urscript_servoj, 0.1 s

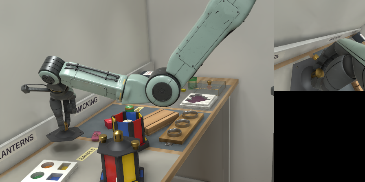R joints -45 32 75 -36 -96 71, 607 369 99, 1 0 -100, 84 -54 0, 19, tips 20 37 149, 31 74 149, 8 75 150, -13 50 71. Torso joints 694. Base. Camera -517 787 562, 80 -53 -29, -57 -82 -8
servoj([-0.7927, 0.5634, 1.3043, -0.6365, -1.6802, 1.2322])
rq_move(214)
set_thumb([0.020, 0.037, 0.149])
set_index([0.031, 0.074, 0.149])
set_middle([0.008, 0.075, 0.150])
set_ring([-0.013, 0.050, 0.071])
set_torso([0.694])
set_base([0.000, 0.000, 0.0000])

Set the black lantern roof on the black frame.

servoj([-0.7825, 0.5565, 1.4583, -0.6163, -1.7317, 1.0509])
rq_move(247)
set_thumb([0.022, 0.061, 0.140])
set_index([0.029, 0.064, 0.145])
set_middle([0.008, 0.062, 0.144])
set_ring([-0.014, 0.051, 0.068])
set_base([0.000, 0.000, 0.0001])
